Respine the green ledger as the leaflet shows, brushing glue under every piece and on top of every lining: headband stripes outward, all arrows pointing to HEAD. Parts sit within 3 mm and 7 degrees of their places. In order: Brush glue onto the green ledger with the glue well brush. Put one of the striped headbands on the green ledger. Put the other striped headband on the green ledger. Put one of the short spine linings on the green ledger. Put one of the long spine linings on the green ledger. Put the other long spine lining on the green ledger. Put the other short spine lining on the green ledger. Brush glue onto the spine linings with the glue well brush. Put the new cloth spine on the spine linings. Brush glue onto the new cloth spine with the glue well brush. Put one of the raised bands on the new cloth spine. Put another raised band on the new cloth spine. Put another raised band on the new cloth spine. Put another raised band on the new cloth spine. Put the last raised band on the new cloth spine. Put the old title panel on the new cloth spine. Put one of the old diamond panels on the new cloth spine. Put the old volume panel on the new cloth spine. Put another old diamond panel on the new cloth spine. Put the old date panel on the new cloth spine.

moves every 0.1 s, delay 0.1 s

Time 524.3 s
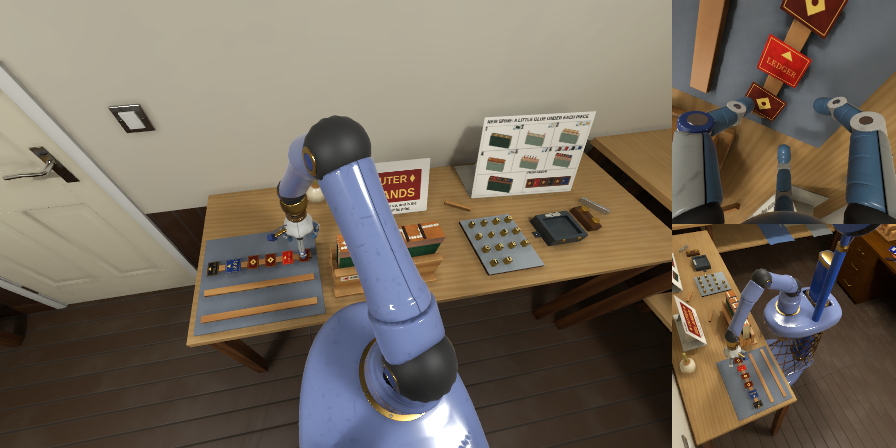C554 R471687367500600500486500599076t500451647i538522647m462522647e499561325 E490554

Ri494496502m506496502
Ri491495501m508495501
Ri491495500m509495500
Ri490494499m510494499
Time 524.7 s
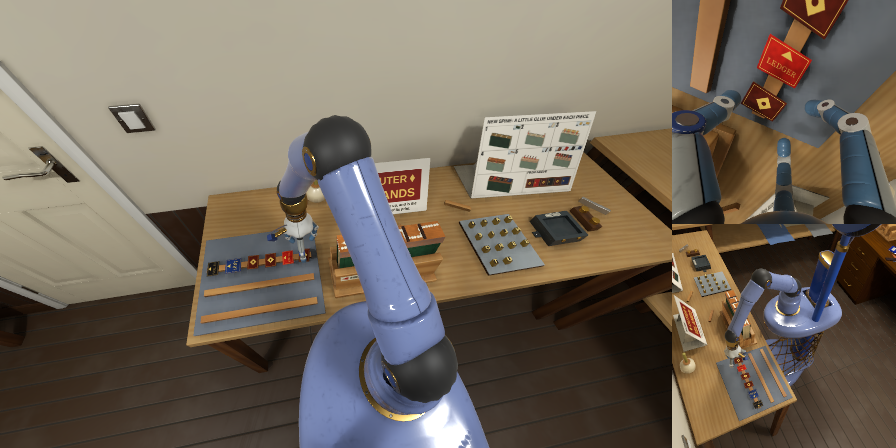C554 R471687367500600500486500599071t500439647i530517650m470517650e499561325 E490554

Ri489494498m510494499
Ri489494498m510494498
Ri491495498m510494498
hold
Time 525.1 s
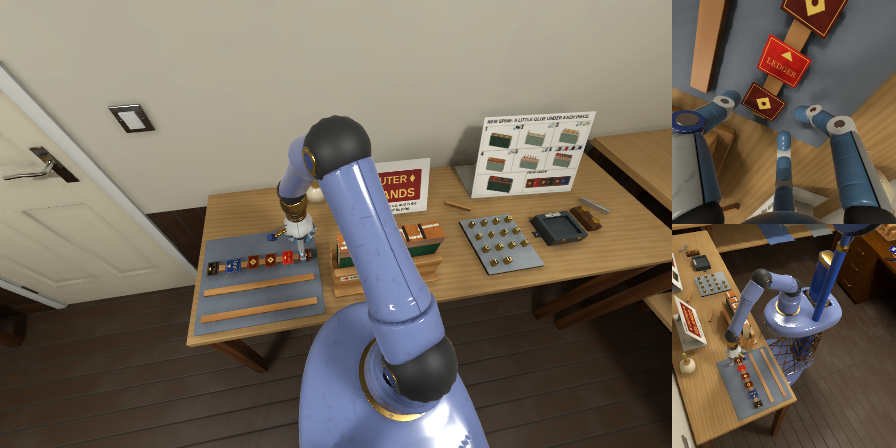C554 R471687367500600500486500599053t500438647i518510648m482511649e499561325 E490554

Rm504498499
hold
Rt500498500
R501502500500503500500
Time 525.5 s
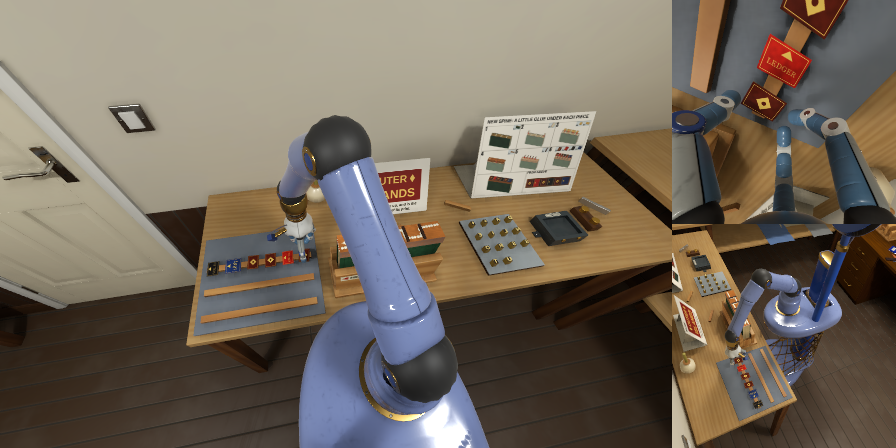C554 R471687367500600500486500599044t500438647i512507647m488507647e499561325 E490554

R502505500500505500500
R503508500500506500500
R504510500500507500500
R503512500
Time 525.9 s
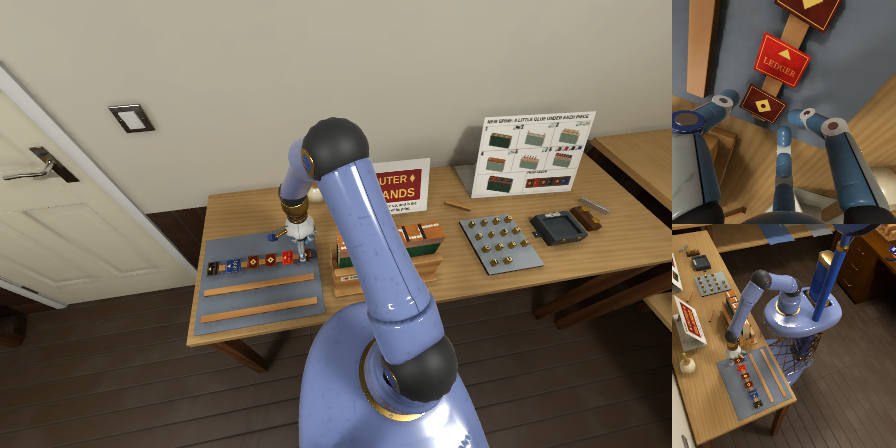C554 R471689367500600500493500600045t500437647i512507647m488507647e498562326 E490554

R501511499
R500507499
hold
hold
